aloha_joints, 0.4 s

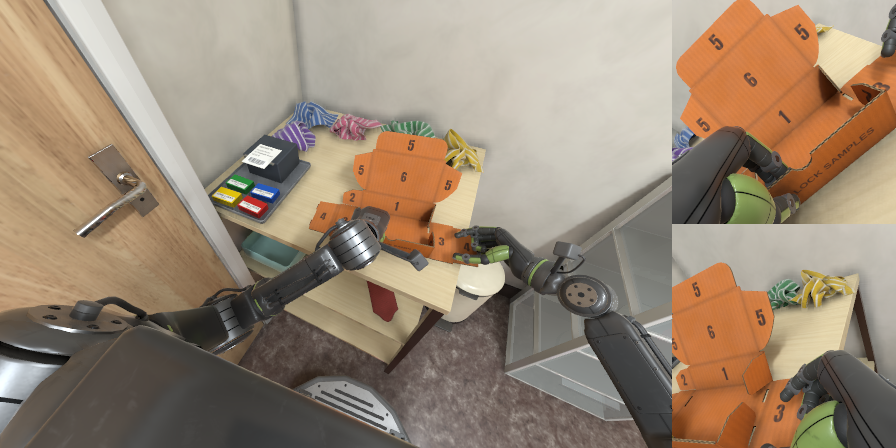R joints 18 42 -28 100 82 -36 32, 503 -126 842, -1 88 -48, 100 1 -1, 29, tips 15 17 125, 15 77 126, 6 43 74, -10 41 65, -21 39 59. L joints 21 13 -42 121 -9 -92 40, 459 63 829, 21 2 -98, -98 2 -21, 0, tips 16 -41 124, 24 -53 126, 6 -52 125, -10 -43 56, -22 -41 51. Torso joints 372. Base. Camera 93 25 1335, 59 22 -78, 35 -94 0
[0.367, 0.224, -0.726, 2.111, -0.164, -1.600, 0.706, 0.00, 0.016, -0.041, 0.124, 0.024, -0.053, 0.126, 0.006, -0.052, 0.125, -0.010, -0.043, 0.056, -0.022, -0.041, 0.051, 0.322, 0.740, -0.484, 1.750, 1.433, -0.636, 0.562, 0.30, 0.015, 0.017, 0.125, 0.015, 0.077, 0.126, 0.006, 0.043, 0.074, -0.010, 0.041, 0.065, -0.021, 0.039, 0.059, 0.372, 0.000, 0.000, 0.000]

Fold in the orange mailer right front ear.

[0.377, 0.257, -0.715, 2.092, -0.062, -1.511, 0.641, 0.00, 0.020, -0.077, 0.103, 0.018, -0.031, 0.115, 0.005, -0.036, 0.115, -0.010, -0.043, 0.056, -0.021, -0.041, 0.051, 0.294, 0.773, -0.454, 1.793, 1.284, -0.594, 0.737, 0.30, 0.015, 0.016, 0.124, 0.015, 0.077, 0.126, 0.006, 0.043, 0.074, -0.010, 0.040, 0.066, -0.021, 0.039, 0.059, 0.372, 0.000, 0.000, 0.000]
